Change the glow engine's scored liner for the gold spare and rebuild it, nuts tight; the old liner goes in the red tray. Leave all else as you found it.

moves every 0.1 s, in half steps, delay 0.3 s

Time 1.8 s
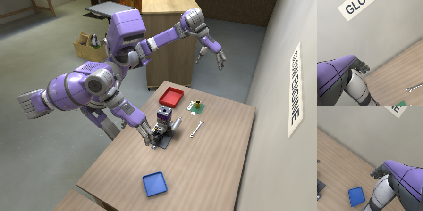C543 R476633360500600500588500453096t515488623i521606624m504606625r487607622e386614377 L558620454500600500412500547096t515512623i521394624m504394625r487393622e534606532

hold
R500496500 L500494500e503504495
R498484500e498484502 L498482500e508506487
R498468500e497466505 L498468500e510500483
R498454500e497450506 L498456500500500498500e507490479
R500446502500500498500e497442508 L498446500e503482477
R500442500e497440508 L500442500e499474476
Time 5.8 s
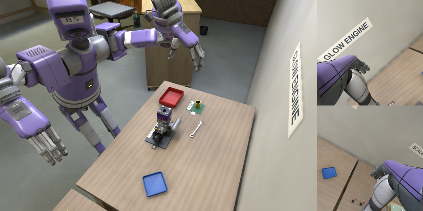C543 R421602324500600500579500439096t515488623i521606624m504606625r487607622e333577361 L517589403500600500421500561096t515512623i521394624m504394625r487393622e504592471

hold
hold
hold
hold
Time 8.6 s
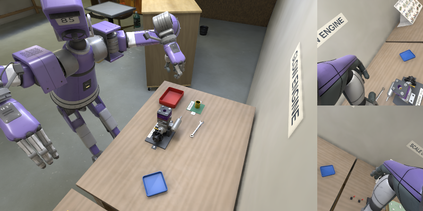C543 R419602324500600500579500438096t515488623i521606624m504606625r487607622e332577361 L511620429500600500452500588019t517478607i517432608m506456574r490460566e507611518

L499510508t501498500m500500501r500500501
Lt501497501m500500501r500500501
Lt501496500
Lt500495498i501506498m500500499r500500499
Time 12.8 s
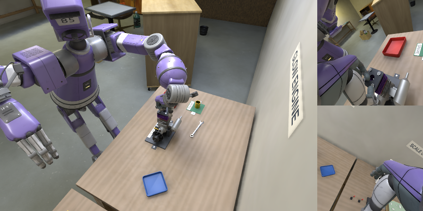C543 R419602324500600500579500438096t515488623i521606624m504606625r487607622e332577361 L505656407500600500547500412008t518469607i518436608m506457575r490460566e494596451

L500506500
L500504500
L500504500
hold
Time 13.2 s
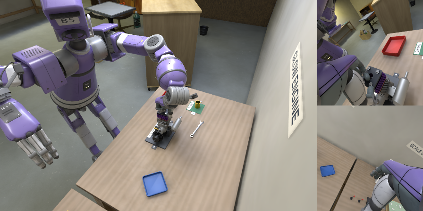C543 R419602324500600500579500438096t515488623i521606624m504606625r487607622e332577361 L505658407500600500547500412008t518469607i518436608m506457575r490460566e495597451

L500504500
hold
L500504500
L500500500
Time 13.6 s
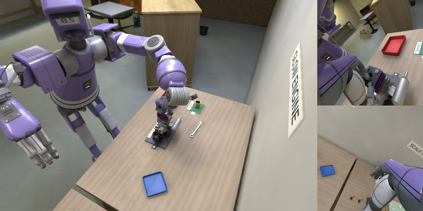C543 R419602324500600500579500438096t515488623i521606624m504606625r487607622e332577361 L505659407500600500547500412008t518469607i518436608m506457575r490460566e495598451

Lt500501500
hold
Li499500500
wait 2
L500500502t500495500i500505501
L498498502498498500500
Li501505500
L500500500500498502500i501506500
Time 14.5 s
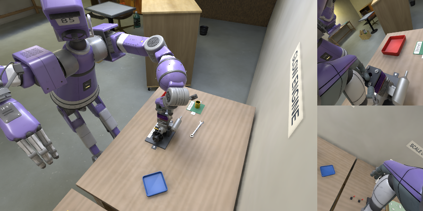C543 R419602324500600500579500438096t515488623i521606624m504606625r487607622e332577361 L505659407500600500547500412007t518469607i518437608m506457575r490460566e495598451

Lt500503500i501506500
L500502500500496500500i500505500
L500502500500484500500t500500499i500502498r500500499
L502502498500468500500t501496498i501503497m500500498r500500498
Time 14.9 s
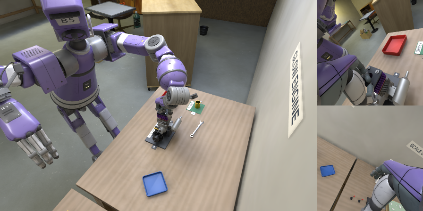C543 R419602324500600500579500438096t515488623i521606624m504606625r487607622e332577361 L504659407499600500548500413000t517466607i519444609m506457575r490460566e495598452

L503502495500434500500t501495498i501503497m500500497r500500497
L503500495500402500500t500495498i501506497m500500497r500500497e525506539
L504500497500384500500m500500497r500500497
L504500497500380500500t500496498i501507496m500500497r500500497
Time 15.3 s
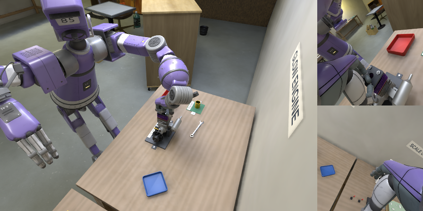C543 R419602324500600500579500438096t515488623i521606624m504606625r487607622e332577361 L504659407500600500569500428000t518465605i519444608m506457573r490460565e497600454

L506502497500380500500t501495498i502509495m500500497r500500497
L506502499498378500500m500500497r500500497
L506502499498380500500t501494498i502510495m500500497r500499498e526478618
L506502501498382500500t500493497i501510494m500500497r500499498
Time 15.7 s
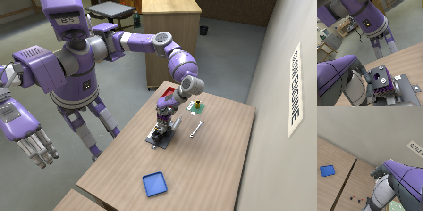C543 R419602324500600500579500438096t515488623i521606624m504606625r487607622e332577361 L505659407501600500600499503000t518465605i519444608m506456569r490460561e505599470

L505502503500382500500m500500497r500499498e503456596
L505502503498388500500r500499498e488438574
L503502504496412503500m500499498
L503502504498436502500
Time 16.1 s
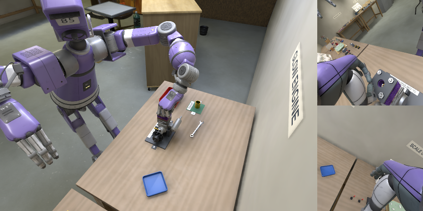C543 R419602324500600500579500438096t515488623i521606624m504606625r487607622e332577361 L506659406502600501562498578000t518465606i520444608m506456565r490458558e508593493

L502502502500452500500
L500502502500452500500e467420476
L503502504500452500500e463424469
L501502504502456500500e475452479
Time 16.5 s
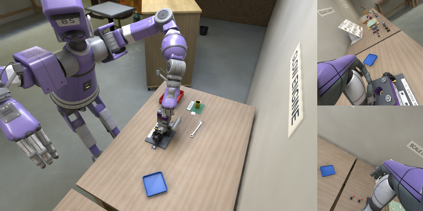C543 R419602324500600500579500438096t515488623i521606624m504606625r487607622e332578361 L506659407500600500515500599000t518465606i520445608m506455563r490458557e504580497

L501502504502458500500e486478490
L501504504500460500500i501510493r500499499e493490495
L499504504500460500500e505506503
L501502504500460500500e516526512
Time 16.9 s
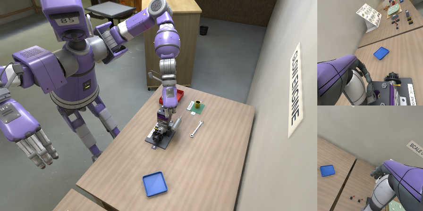C543 R419602324500600500579500438096t515488623i521606624m504606625r487607622e332577361 L506659407500600501483499599000t518465606i520445609m506455563r490458557e499569493

L501502504500454500500e522538511
L501504504500430500500e528558500
L501502504502404500500e527562472
L499502504500388500500
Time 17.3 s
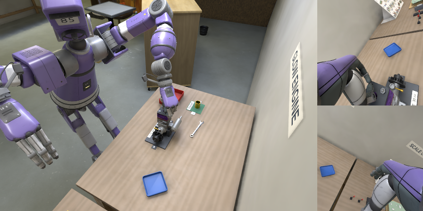C543 R419602324500600500579500438096t515488623i521606624m504606625r487607622e332577361 L506659407500600500454500589000t518465605i519444608m506455563r490457556e501573494

L499502504500384498500
L498502502502380498500e478498394
L496502503502382500500
L496502503502382500500e473516407
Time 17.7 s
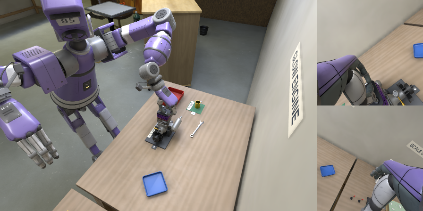C543 R419602324500600500579500438096t515488623i521606624m504606625r487607622e332577361 L506659408499600500405500533000t518465606i519445608m506455563r490457556e503580483

L496504501502378500500e468516412
L496504501502378500500
L498504498500384500500e478532438
L498504498500426502500
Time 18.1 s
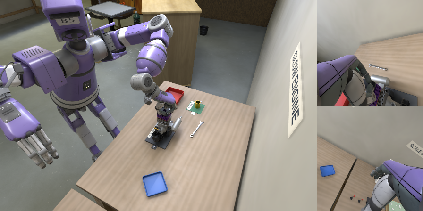C543 R419602324500600500579500438096t515488623i521606624m504606625r487607622e332577361 L505659408500600500413500450000t517465606i519445608m506455563r490457556e497582463

L500504500502470502500
L500504500502494502500
hold
Lt501494498i502508495
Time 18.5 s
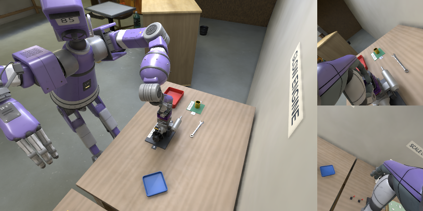C543 R419602324500600500579500438096t515488623i521606624m504606625r487607622e332577361 L505659408500600500453500412000t517465606i519445608m506455563r490457556e494586455

L500502498500502502500t501498499i501503498
Lt500501500i499500500
L500502498500512502500t500502500i500499500
L500500498500526502500t500503500i500498500
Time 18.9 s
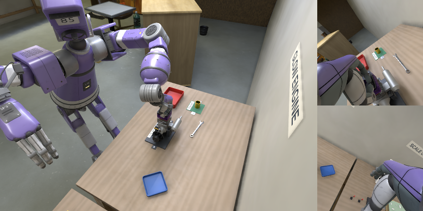C543 R419602324500600500579500438096t515488623i521606624m504606625r487607622e332577361 L505659408500600500453500412000t518465606i519445608m506455563r490457556e494586455

L500498500500558502500t500503500i500497500
L500496502500592500500t500501500i499497500e512466543
L500498502500608500500t500499500i499497500m500500501r500501501
L502498502500614500500i499497500m500501505r500502505
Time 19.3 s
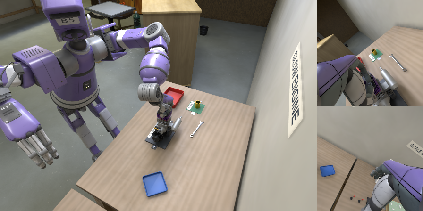C543 R419602324500600500579500438096t515488623i521606624m504606625r487607622e332577361 L505659408499600500435500424004t517468606i519442608m506455563r490457556e495585458

L502500502500614500500t500499501m500500506r500501505e528484587
L502500500500614500500m500500506r500501505
L502500500500614502500m500500506r500501505e526502601
L502500500500612502500m500501504r500501505
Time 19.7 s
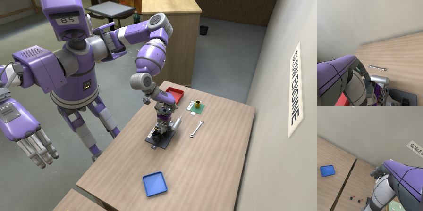C543 R419602324500600500579500438096t515488623i521606624m504606625r487607622e332577361 L505658408500600500400500495005t517467606i518439608m506456567r490458560e500579473

L502500500498606500500m500500503e524536600
L504500499498602500500
L506500499500594502500
L506500497500580502500
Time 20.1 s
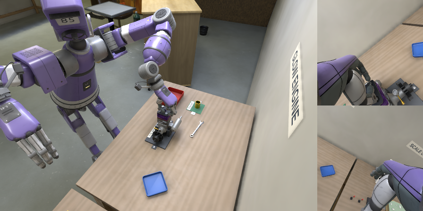C543 R419602324500600500579500438096t515488623i521606624m504606625r487607622e332577361 L505658408500600501428499569005t517467607i518438608m506457573r490460565e505582493

L504500497498572502500
L504500497498570500500e510540513
L504500497498572500500e517570510
L502502498500574500500e518588496
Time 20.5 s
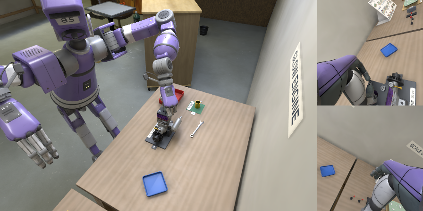C543 R419602324500600500579500438096t515488623i521606624m504606625r487607622e332577361 L506658408500600501481499598005t517467607i518438608m507456574r490459566e506586502

L500500498500580500500e513584480
L500500498500596500500
L498502498500608500500
L497502496500614500500
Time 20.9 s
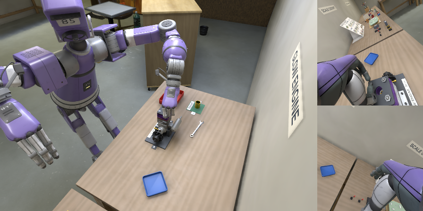C543 R419602324500600500579500438096t515488623i521606624m504606625r487607622e332577361 L506658407501600501534499594005t517467607i518438608m507456574r490459566e510602502

L497500496500614500500e487514391
L495504497500618500500e476500384
L496504499500598500500
L498502498500554498500
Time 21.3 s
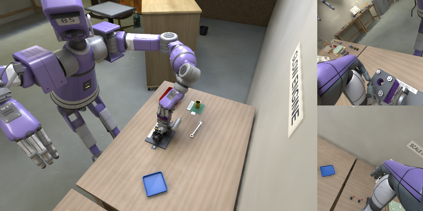C543 R419602324500600500579500438096t515488623i521606624m504606625r487607622e332577361 L506658407500600500591500541005t517467607i518438608m507456574r490459566e509609483

hold
L502500502
L502500500502500498500i500501500
L500500500
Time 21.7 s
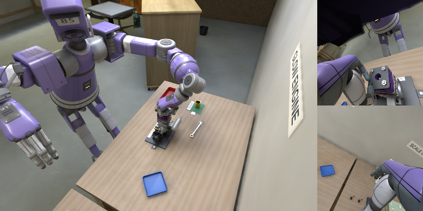C543 R419602324500600500579500438096t515488623i521606624m504606625r487607622e332577361 L505659407499600499600501496005t517467607i518438608m507456574r490459566e506609470

Lt500496500i501505500
L500500500502498500500i501505500
L500500498t500496500i501505500
L498500498500496500500t500501500i500501500
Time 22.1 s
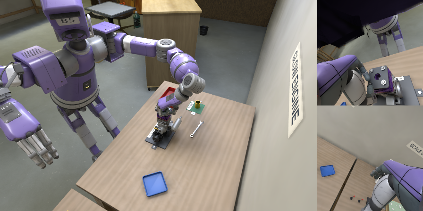C543 R419602324500600500579500438096t515488623i521606624m504606625r487607622e332577361 L505659407500600500600500496004t517466607i518440608m507456574r490459566e506609470

L498500498500492500500t500499498i500503498e503492506
L500500500500482500500t501495496i501506496m500500497r500500497
L502500500500460500500t501492495i501508495
L504500501500424500500m500500497r500500497
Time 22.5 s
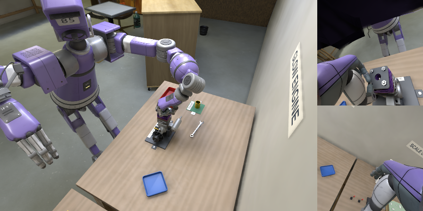C543 R419602324500600500579500438096t515488623i521606624m504606625r487607622e332577361 L505659406500600500600500499000t517465607i519443608m506456574r490459566e506609470

L504500501500398500500t501491496i502509496m500500497r500500497e522492600
L504500501500388500500m500500497
L504500501500392500500m500500497r500500497
L503502504498398500500i501509495m500500497r500499497e501472581
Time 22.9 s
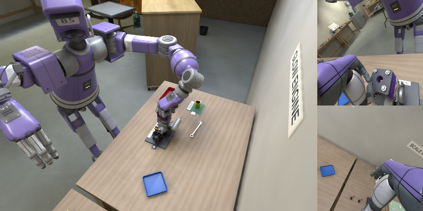C543 R419602324500600500579500438096t515488623i521606624m504606625r487607622e332577361 L505659406501600501588499547000t518464606i519444608m507456570r490459562e509608484

L503502504498406500500e494452563
L501502504500414500500m500500497r500499497
L501502504500420500500e491448523
L501502504500422500500
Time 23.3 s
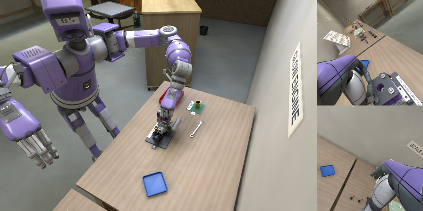C543 R419602324500600500579500438096t515488623i521606624m504606625r487607622e332577361 L506659407500600501533499594000t518464606i519444608m507456566r490459558e510601501

L499504504500422500500m500499498r500499499e500488498
L498504502502418500500
L500502502500410500500
L498502502500398498500e500488441
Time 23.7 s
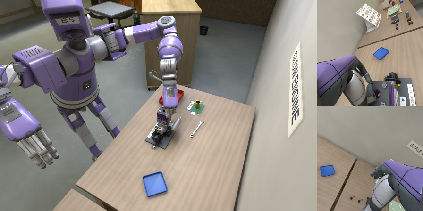C543 R419602324500600500579500438096t515488623i521606624m504606625r487607622e332577361 L506659407499600501477499597000t517464606i519444608m507456564r490458556e508593504

L498502502502390498500
L498502500502386498500e493488400
L498502500502386498500e486488393
L498502500502386498500
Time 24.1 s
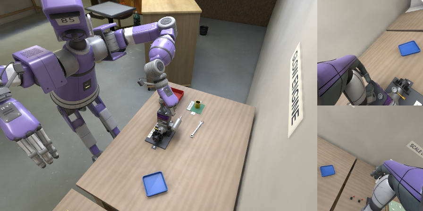C543 R419602324500600500579500438096t515488623i521606624m504606625r487607622e332577361 L506659408499600500419499558000t517464606i519444608m507455563r490457556e508592493

L498502498502386500500
L498504498502386500500e467496404
L498504498504386499500e455470407
L498502498504384499500e457482419
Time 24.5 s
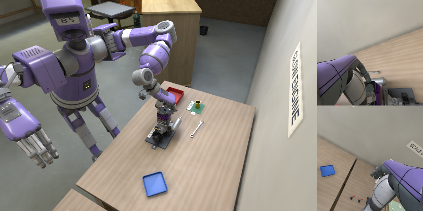C543 R419602324500600500579500438096t515488623i521606624m504606625r487607622e332577361 L505658408499600499402499480000t517464606i519444608m507455563r490457556e505592473

L500502498502398500500
L500502498502438500500
hold
hold
